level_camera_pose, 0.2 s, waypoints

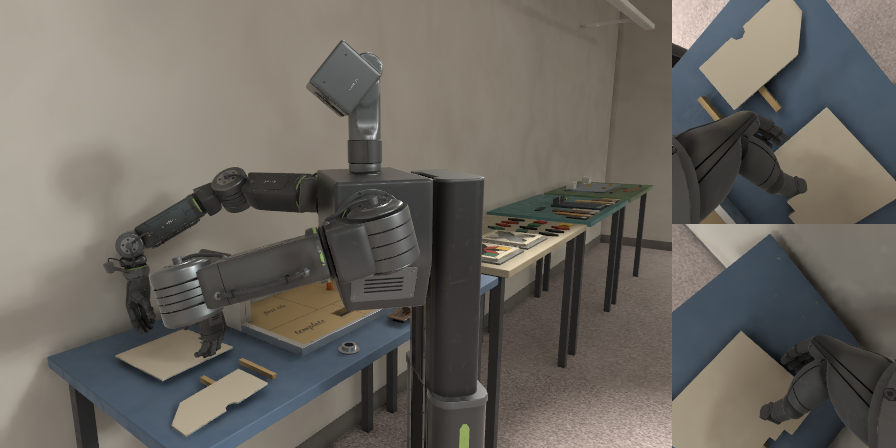R -486 470 1154, 57 70 -42, -56 71 43, 60, tips 13 4 105, 18 76 106, 3 77 105, -10 77 102, -24 79 90. L -337 467 1039, -62 61 50, -49 -80 36, 56, tips 13 -7 105, 18 -74 106, 3 -76 105, -10 -77 102, -24 -79 90. Base. Camera 527, 0 19 98, 100 2 0
R378617538557570458444571543060t500500500i500500500m500500500r500500500l500500500 L416617510438561550451420536056t500500500i500500500m500500500r500500500l500500500 B500500500

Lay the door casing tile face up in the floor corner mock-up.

R378618538557571458444571543061t500498500i500501500m500499500r500499500l501498501 L416617510438560549452420536062t500505500i500498500m500499500
